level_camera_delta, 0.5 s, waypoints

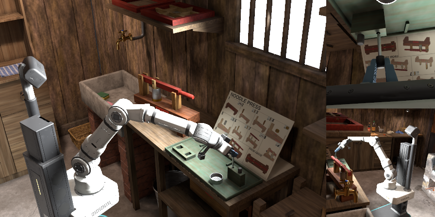R 260 976 1397, 64 70 33, -47 0 89, 16. Camera 1129, -2 47 88, 100 5 0

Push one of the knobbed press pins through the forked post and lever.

R438466574486483493491
